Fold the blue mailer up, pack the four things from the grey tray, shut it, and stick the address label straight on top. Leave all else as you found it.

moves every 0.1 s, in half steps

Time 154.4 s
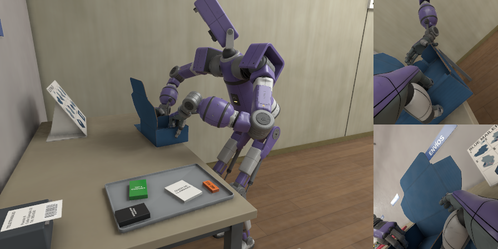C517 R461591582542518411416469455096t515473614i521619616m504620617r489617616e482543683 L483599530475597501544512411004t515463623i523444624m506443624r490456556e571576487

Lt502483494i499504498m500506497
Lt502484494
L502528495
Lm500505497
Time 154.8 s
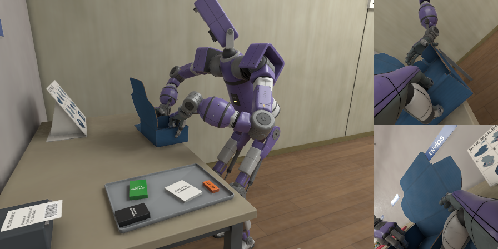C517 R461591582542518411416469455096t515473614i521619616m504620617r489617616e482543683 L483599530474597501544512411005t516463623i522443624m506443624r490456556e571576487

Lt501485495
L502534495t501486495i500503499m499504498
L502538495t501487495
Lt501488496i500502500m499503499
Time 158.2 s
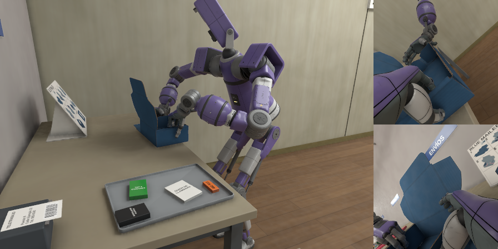C517 R460591581542518411417469455096t515473614i521619616m504620617r489616616e481543683 L483599531478598497545507411015t516470624i524440624m506440624r490456556e568575488

R500500500498500501500 L495500509m500499500
Lt500496499i499501500
hold
Lt500493498
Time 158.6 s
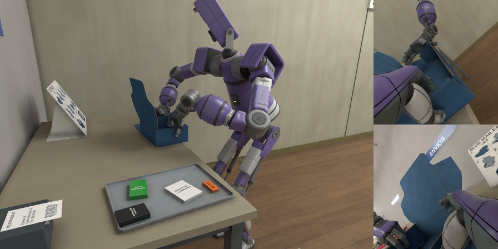C517 R460591581542518411417468455096t515473614i521619616m504620617r488616616e481543683 L482599532478598497545507411019t516472624i523439624m506438624r490456556e567575488

hold
Lt501492498
R501500497498500501500
R502498499499500503500 Lt501491498
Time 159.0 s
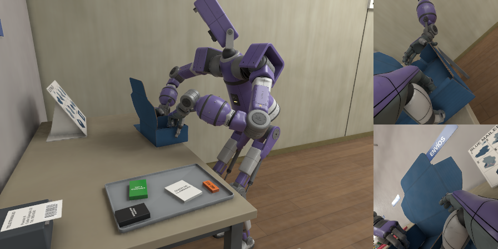C517 R460591581542517411417467455096t515473614i521619616m504620617r488616616e481543683 L482599532478598497545507411018t516472624i523439624m506438624r490456556e567575488

R502498499499502503500
Lt501490498
hold
Li501502499
Lt499497499i501496501m500500501r500504510
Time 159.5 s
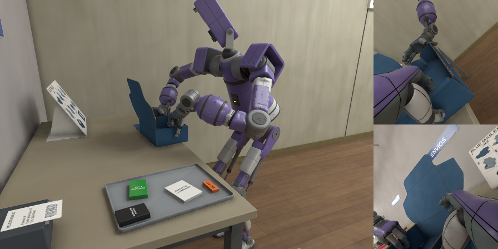C517 R460591581541518411417466455096t515473614i521619616m504620617r488616616e482543683 L482599532478598497545507411017t516471624i523439624m506438624r490456556e567575488

L500500500500498500500t499500500m500502501
L499502498t499501500i500496501m500503501
L500502496t500493499i499501500m500501499r500500502
R499500498 L501504493t502481494i499507498m500506496r500499499
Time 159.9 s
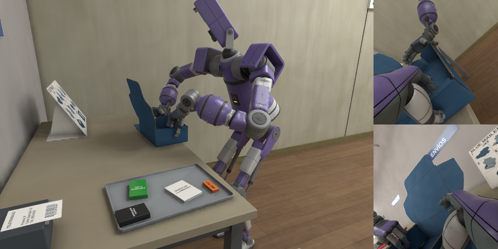C517 R460591581541518410417466455096t515473614i521619616m504620617r488616616e482543683 L482598532478597497545507411020t515472624i524435625m506439626r490460565e567575488

L501504493t503471489i498513496m499511494r500500497
L502502495t503471488i499512496m499513494r500500497
Lt503473489r500499497
Lt502475490i499504499
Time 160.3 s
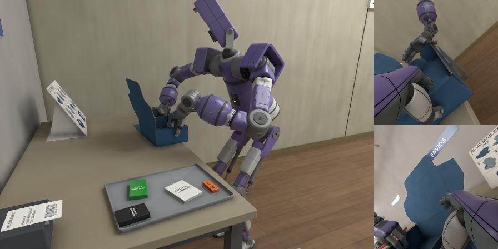C517 R460591581541518410417466455096t515473614i521619616m504620617r488616616e482543683 L483599530478597496545507411004t516464622i523445622m506445622r490458561e568575487

Li499505499m500508497r500499497
Lt502475489i499507498m500510496
Lt502476490r500499497
L500504500505498502500t502479491i499506498m499509496
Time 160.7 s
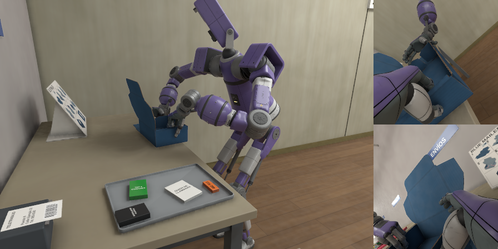C517 R460591581541518411417466455096t515473614i521619616m504620617r488616616e482543683 L483599530478598496545507411004t516463623i523444623m506444623r490457558e568575487

L502510499509498505500t501480492i499505498
L503516496508500503500t501481493i499504499m499508497r500500499
L501522497t501482493i500504499
L501528497t502483494m500507497
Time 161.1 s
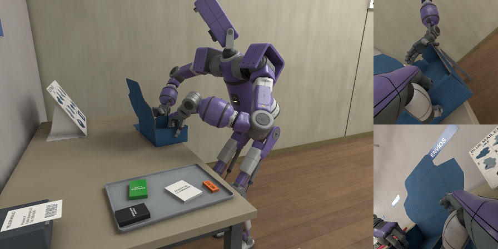C517 R460591581541518410417466455096t515473614i521619616m504620617r488616616e482543683 L483599530475597501545512412004t515463623i522444623m505444623r489456556e570576488

L501532497
L501532497t502484494
L501532497
hold
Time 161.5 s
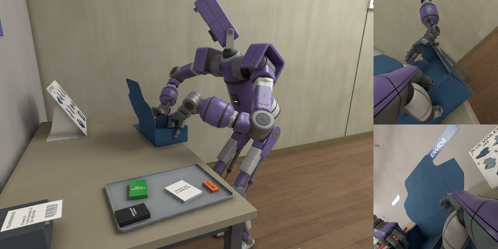C517 R460591581541518410417466456096t515473614i521619616m504620617r488616616e482543683 L483599530475597500545512412004t515463623i523444624m506444623r489456556e571576488

hold
L501536497t502485495i499504499m500506498
L501540497i499503499
Lt502486495
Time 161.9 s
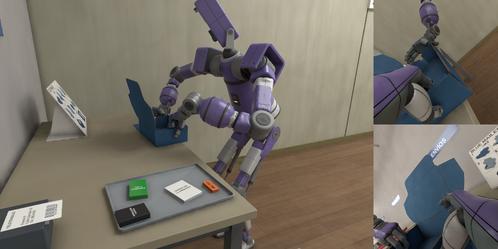C517 R460591581541517410417466456096t515473614i521619616m504620617r488616616e482543683 L483600530474597500545512412004t515463623i523444624m506444623r489456556e571576488

L501540497
hold
Lt502487496m500505498
L501538497t502484495i500504499m500507498
R500494500 L501528497t503476490i499508497m499510495
R503488505 L501516497t503475489i499509496m499511495
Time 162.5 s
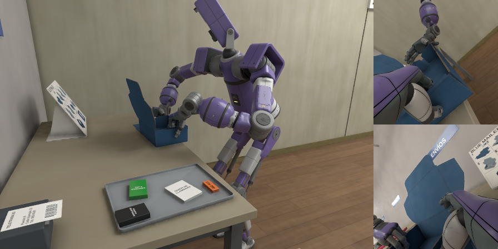C517 R461590581541517410417466456096t515473614i521619616m504620617r488616617e482543683 L483600530474597500545512412004t515463622i523444624m506444623r489456556e571576488

R502480519t500498499i500503498m500502498r500507495 L501506497t503475489
R500476533r500508494 L500500500
R497478555m500502498 L500496500i498510496m500512494
R496488544
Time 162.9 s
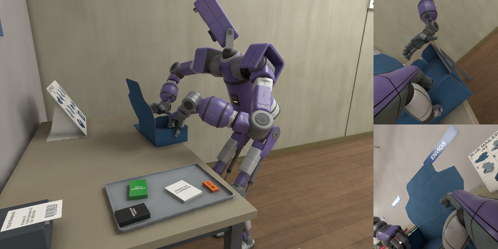C517 R461586588541518410417466456096t515471613i521622614m504622615r488623611e483535686 L483599530476597500546511412004t515461622i523443624m506443624r490457556e570576488

R497496521
hold
hold
R500496518 L500498500
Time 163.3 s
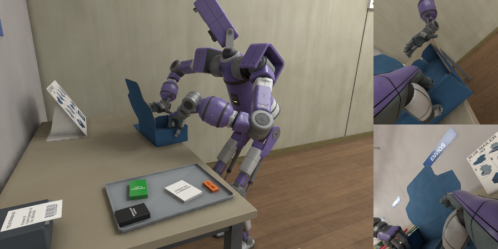C517 R460585591541517410417466456096t515471613i521622614m504623615r487623611e483533686 L483599530476597501546512412004t516461622i523442624m508443624r490457556e570576488

R497494541 L501498497
R493500574 L501498497501500502500
R489508589 Lm498514493
R490508567
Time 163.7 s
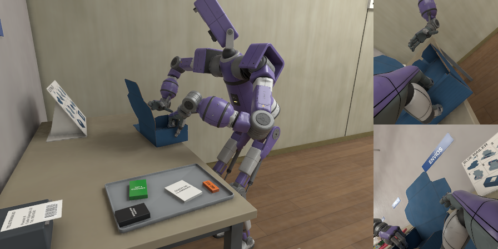C517 R459585604540518410417466456096t515471613i521622614m504623615r488623611e484527688 L483599530476597501545512412004t516461622i523442624m508443624r490457556e571576487

R496504524
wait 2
R500500500
hold
Rt500501501i501498502m500499501r500498501
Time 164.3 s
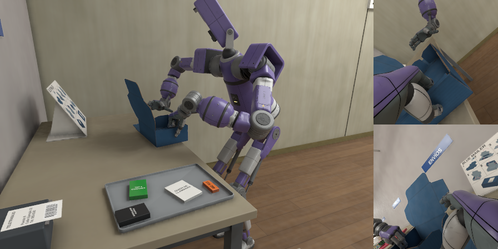C517 R458585607541517410417466456096t515471613i521622614m504623615r488623611e484526688 L483599530476597501546512412004t516461622i523443624m508443624r490457556e571576487

Rt501506505i502493506m501495504r500476507
Rt501511507i502488508m501490507r500437496
Rt501514508i502487508m502486509r502426469
Rt500511505i501490505m501489507r503449452
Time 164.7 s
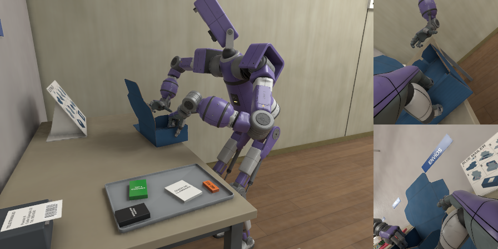C517 R458585607541517410417466456096t515481620i523611622m505613622r488560605e484526688 L483599530476597501545512412004t516461622i523443624m508443624r490457556e571576487

Rt500506503r503480465
Rr501496485
Rr500499494
Rr500500496 L501500502
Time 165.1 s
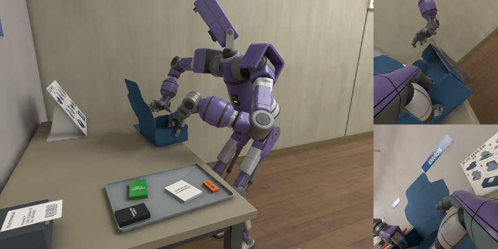C517 R458585607541517410417466456096t515487623i524606624m506607626r490540569e484526688 L483599530476597501545512412004t516461622i523443624m508443624r490457556e571576487

Rr500500497 L504500503500504500500
L509500505502508499500
L514500507502510499500
L520500508500510500500
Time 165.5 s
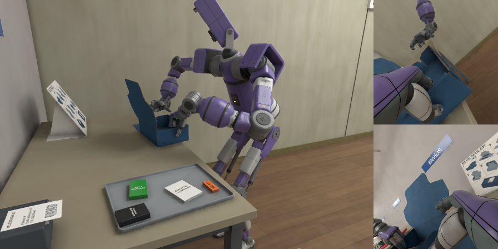C517 R458585607541517410417466456096t516487623i524606624m506607626r490540566e484526688 L485599531476597503542513410004t517461622i523442624m508443624r490457556e571576487

L520500508500510500500
L518500509500510500500
L515498508500510500500
L514500507500508500500
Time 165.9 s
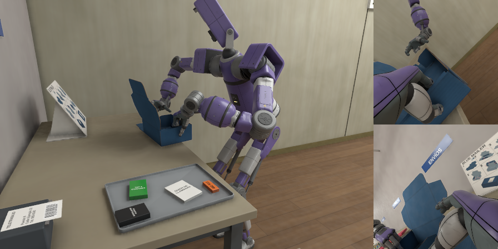C517 R458585607541517410417466456096t516487623i524606624m506607626r490540566e484526688 L488598533476597504535512407004t517461622i523442624m508443624r490457556e573575487

L508500503t501477490m497514492
hold
hold
Lm499513493
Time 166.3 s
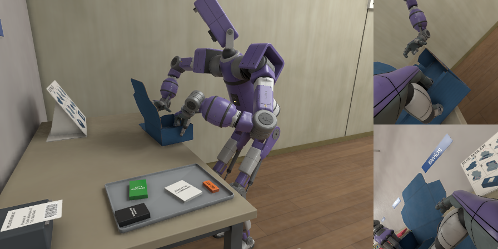C517 R458585607541517410417466456096t516487623i524606624m506607626r490540566e484526688 L489598533476597504533512407004t517461622i523442624m505443624r490457556e573575487

hold
L498502501500504500500
L497502499500510500500
L496502497500514500500
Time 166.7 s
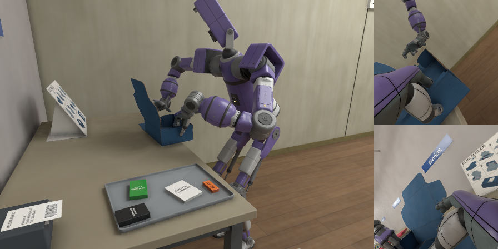C517 R458585607541517410417466456096t516487623i524606624m506607626r490540566e484526688 L489599533476597505531512406004t516461622i523441624m503444624r490457556e572575487

L496500497500514500500
L496500497500514500500t501478490m502512494
L497500499500512500500
L497500499500508500500
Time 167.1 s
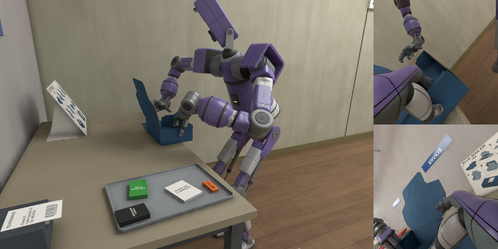C517 R458585607541517410417466456096t516487623i524606624m506607626r490540566e484526688 L488599533477597507521512403004t517461622i523441625m506444624r490457556e569574487

hold
hold
R504512518501502517500t499505501i500494501m500497499 L501498502t499483493i499509496m499510495
R510524535504506531500t499510502i500488502m500491500 L501496502t499494498i500503499m500503498
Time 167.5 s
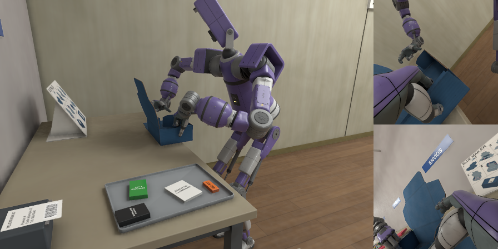C517 R458586607540518410417465456096t516488623i524606624m506607626r490540566e484526688 L488599533477597507520512403004t517461622i523441625m507444624r490457556e569574487

R513530545505508538500t500515501i500485501m500488500 L500494500t500501500i500499500m500499500
R513528545505508538500i500488500m500488500 L500488500t500501500m500499500
R513528545503508539500i500490499m500488500 L496474500498494492500t500502500i500499500m500499500
R513530542502508537500i500496500m500488500 L492460502496488482500t499502500i500498500m500498500
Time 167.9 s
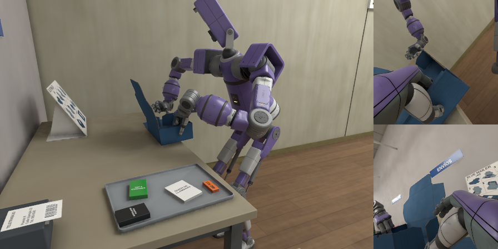C517 R460592616529530409427446459072t515504627i524588626m506592625r490540566e484528688 L488597533478597507520512403008t518463623i523439625m507442625r490457556e567573486

R512530543504508536500t500502498i500495500m500495500 L487452506495482476500t499506500i500494500m500493500r500501502
R512530543505508538500t500503500m500495500 L485450510494480474500t498513501i500489500m500488500r500501505
R512530543505508538500t500505500 L477454517496482478500i500492500r500501505
R514532544503508539500t500505500 L467460529496482482500t499508501r500501505
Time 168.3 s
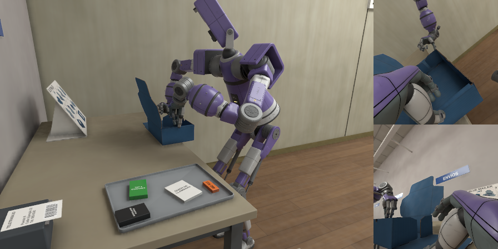C517 R463599626512539409444427461060t515507625i523582625m506582625r490540566e485531688 L486586534495600502535503406030t516475624i524429625m507431625r490458560e556567486

R512530543503508539500t500504500 L460480541498484490500m500498501r500501505
R513532542505508538500t500503500i500498500m500498500 L456498547498486496500r500501504
R513530542504508536500t500507500i500496500m500496499r500501498 L463524544500490500500
R513530542504508536500t500501500i501500500m500501500r500501500 L472548535500492500500r500501501
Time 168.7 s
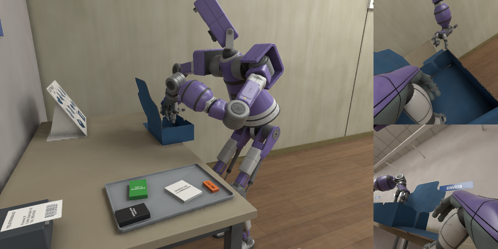C517 R465606636495542410463415462052t515513624i523580625m506580625r490540566e486537688 L477585543500600500544500410034t515478624i524429625m507428626r490459565e546566491

R513532541505508538500i500502500r500500501 L483570526
R512536539505508538500 L493582517
R508544531506510531500 L497576508
R507556523507510523500 L498568505
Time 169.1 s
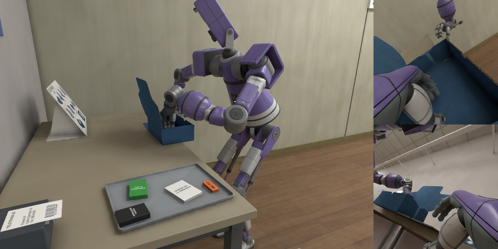C517 R466613644479542412483409461055t515512624i524582625m506582625r490540566e489546688 L475601547500600500546500411034t515478624i524429625m507428626r490460566e548573496

R499576507509512514500 L497550504
R495590494509512505500 L499536503
R493562490506510499500 L500518500
L501516497m499499500
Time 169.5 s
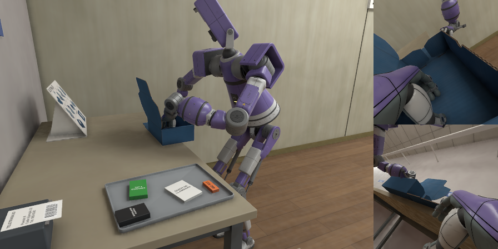C517 R466628644470545416485411458055t515512624i524582625m506582625r490540566e494560684 L475607548500600500546500411035t515479624i524429625m507429625r490460566e549575497

R497502499 Lt499500500
Lm499498501
Li500499500m500499500
Lt500495500i500501500m500502500r500500499
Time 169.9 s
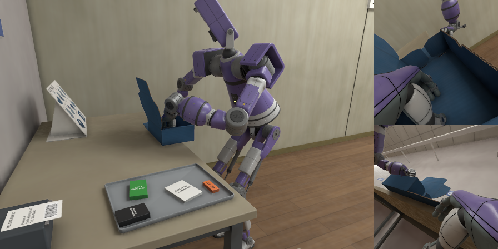C517 R466629644470545416485411457055t515512624i524582625m506582625r490540566e494560684 L475607548500600500546500411035t516479624i524429625m506429625r490460566e549575497

R498500501 Lt500491499i500503500m500504499r500500497
Lt500490499i500504500
Lr500500497
R500500500 Lt500493499m500499500r500500497
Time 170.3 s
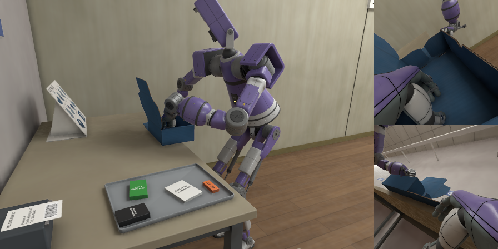C517 R465628644470545416485411457055t515512624i524582625m506582625r490540566e494560684 L475607548500600500546500411028t516474624i524429625m506433624r490460562e549575497

Lt500497500i499502500m500498501
Lt499500500r500499498
R496500486500498500500 Lt500502500i500501500m500498500
R490498465 Li500500501m500498500r500499501
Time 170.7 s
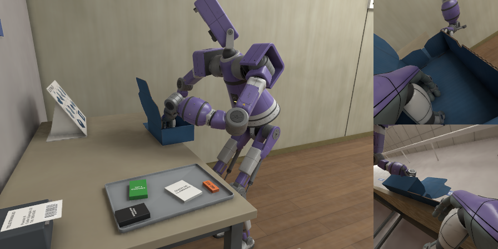C517 R466628643470545416485411457055t515512624i524582625m506582625r490540566e493560684 L475607548500600500546501411028t515473623i523430625m506431625r490459560e549575497

R486496447500496500500 Lt500503501r500500502
R486496442e480490492 Li500499500r500500503
R487480455502494499500
R490452483505494497500 Lt500503501r500500502
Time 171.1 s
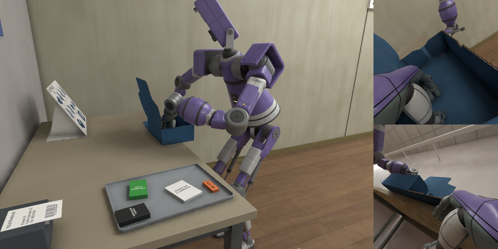C517 R463625632473546415486411456055t515512624i524582625m506582625r490540566e490557683 L475607548500600501546501411029t516473623i524429625m506429625r490459563e549575497

R491432500514488496500m501500500
R490430502522482494500 Lr500501502
R488432497528476493500 Lm500499501
R486436493531474494500
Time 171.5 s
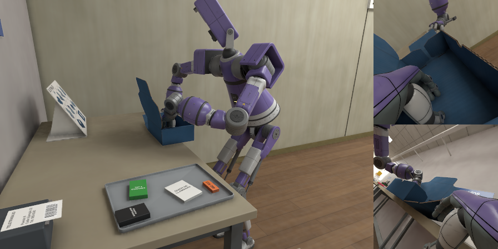C517 R461612633486560422490420440055t515512624i524582625m507582625r490540566e486536688 L474607548500600500546500411029t516473623i524429625m506429625r490460565e549575497

R486438489529474495500
R488440484528472498500
R487442477528472498500 Lt500504501
R484440472529472500500
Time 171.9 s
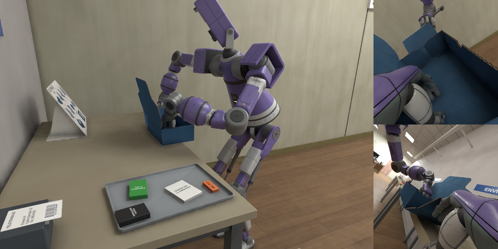C517 R460600630501576434502434424055t515512624i523582625m507581625r490540566e485517688 L474607548500600500546500411029t516473624i524429625m506429625r490460565e549575497

R484442461525470501500m499501500
R484442452521468501500
R487444444519468502500
R491446438517470503500
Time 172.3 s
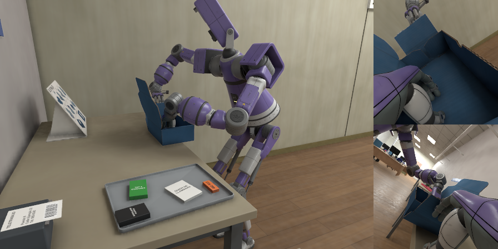C517 R457588620513585449521447418055t515512624i523582625m506581625r490540566e485507686 L474607548500600500546500411029t516473624i524429625m506429625r490460565e549575497

R496454431512472501500
R505462427504476500500
R515470424500484500500
R521476423500490500500
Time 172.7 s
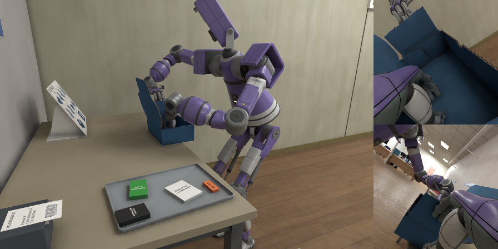C517 R459581605519587455534451420055t515512624i523582625m506581625r490540566e483509685 L474607548500600500546500411029t516474624i524429625m506430625r490460565e549575497

R525484426503494501500
R526492433504498503500m501502500
R527506436510500506500
R525524441515502513500
